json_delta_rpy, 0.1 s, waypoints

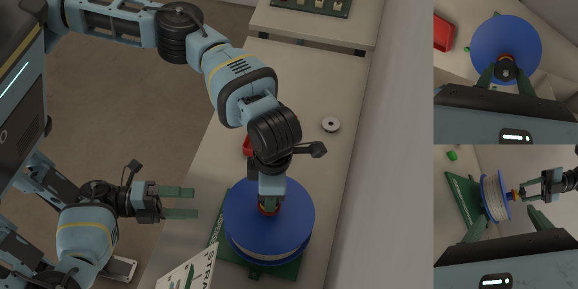R 459 41 120, 97 26 -1, 1 -2 100, 88. L 624 75 190, 0 0 -100, 27 -96 0, 47. Base. Camera 717 -392 1020, -23 54 -81, 95 32 -5

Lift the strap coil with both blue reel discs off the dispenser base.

{"right": {"position": {"x": -0.4, "y": 0.2, "z": 0.6}}, "left": {"position": {"x": 0.2, "y": -0.8, "z": 3.9}, "rotation": {"roll": -0.5, "pitch": 0.0, "yaw": 27.5}, "grip": 0.34}, "base": {"forward": 0.1, "left": -0.1, "turn_left": 0.0}}
